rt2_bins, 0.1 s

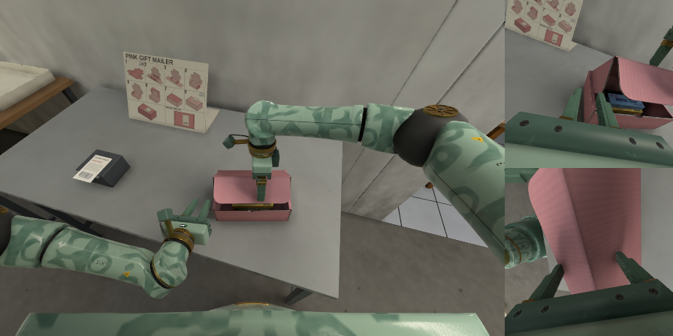R 447 -24 953, -14 -1 -99, 99 0 -14, 97. L 397 150 917, 92 -15 -35, -13 -99 6, 28. Base. Head 0 52. Camera 117 0 1447, 62 0 -79, 0 -100 0

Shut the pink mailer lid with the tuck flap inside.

0 127 128 125 128 116 128 58 128 137 128 128 128 118 189 128 128 128 128 128
